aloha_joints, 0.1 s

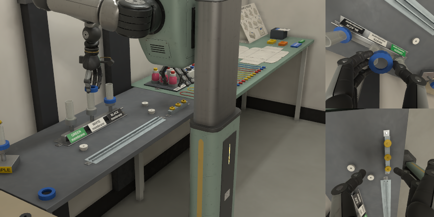R joints 99 82 -127 129 -68 -16 -46, 314 -384 139, -2 0 -100, -100 0 2, 66, tips 0 -43 145, 23 103 129, 0 41 146, -23 102 129. L joints 101 11 -112 103 -70 1 115, 476 20 208, 7 4 -100, -39 92 0, 51, tips 0 37 145, 23 -24 146, 0 -31 147, -23 -23 146. Torso joints 795. Base. Camera -738 1305 806, 51 -77 -38, -84 -55 -1
[1.756, 0.188, -1.962, 1.803, -1.219, 0.021, 2.000, 0.40, 0.000, 0.037, 0.145, 0.023, -0.024, 0.146, 0.000, -0.031, 0.147, -0.023, -0.023, 0.146, 1.727, 1.433, -2.213, 2.258, -1.180, -0.272, -0.809, 0.52, 0.000, -0.043, 0.145, 0.023, 0.103, 0.129, 0.000, 0.041, 0.146, -0.023, 0.102, 0.129, 0.795, 0.000, 0.000, 0.000]

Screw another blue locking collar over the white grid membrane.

[1.734, 0.115, -1.960, 1.706, -1.229, 0.024, 2.105, 0.29, 0.000, 0.016, 0.140, 0.023, -0.014, 0.144, 0.000, -0.011, 0.143, -0.023, -0.015, 0.144, 1.726, 1.431, -2.214, 2.259, -1.179, -0.273, -0.806, 0.52, 0.000, -0.042, 0.145, 0.023, 0.103, 0.128, 0.000, 0.041, 0.146, -0.023, 0.102, 0.129, 0.796, 0.000, 0.000, 0.000]
